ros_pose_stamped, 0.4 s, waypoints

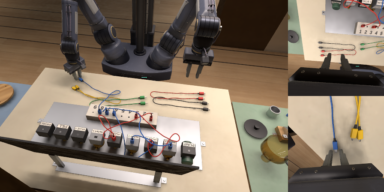R 281 -331 18, -5 -9 -99, 88 -48 0, 22. L 412 300 252, 0 0 -100, 0 -100 0, 31. Base. Camera 1043 158 797, -65 -7 -75, -14 99 3
right_pose: {position: {x: 0.2812, y: -0.3307, z: 0.0184}, orientation: {x: 0.860, y: 0.508, z: -0.044, w: 0.025}}
right_gripper: {position: 0.0218}
left_pose: {position: {x: 0.4122, y: 0.2996, z: 0.2523}, orientation: {x: -1.000, y: 0.002, z: -0.001, w: 0.000}}
left_gripper: {position: 0.0308}
base: {forward: 0.0000, left: 0.0000, turn_left: 0.000}

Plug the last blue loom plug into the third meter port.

right_pose: {position: {x: 0.2844, y: -0.3251, z: 0.0277}, orientation: {x: 0.853, y: 0.509, z: -0.103, w: 0.060}}
right_gripper: {position: 0.0278}
left_pose: {position: {x: 0.4120, y: 0.2997, z: 0.2524}, orientation: {x: -1.000, y: 0.002, z: -0.001, w: 0.000}}
base: {forward: 0.0000, left: 0.0001, turn_left: 0.000}
